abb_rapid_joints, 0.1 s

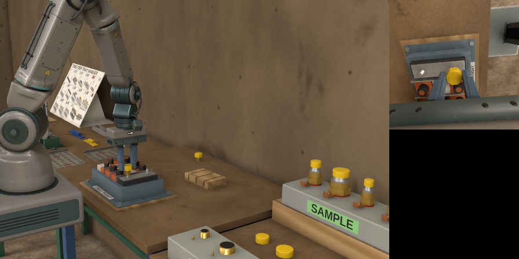R joints 32 20 41 141 -31 28 -55, 371 28 113, -1 -1 -100, -100 -1 1, 28. Torso joints 575. Base. Camera -293 -1347 629, 53 81 -26, 84 -55 1
MoveAbsJ [32.0,20.0,41.5,140.7,-30.6,27.9,-55.4], vmax, fine, tool0;
g_MoveTo 28.1;
Set_torso [574.9];
Set_base [0.0,0.0,0.0];

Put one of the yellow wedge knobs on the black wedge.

MoveAbsJ [31.6,20.3,41.0,140.9,-31.1,27.5,-54.9], vmax, fine, tool0;
g_MoveTo 0.5;
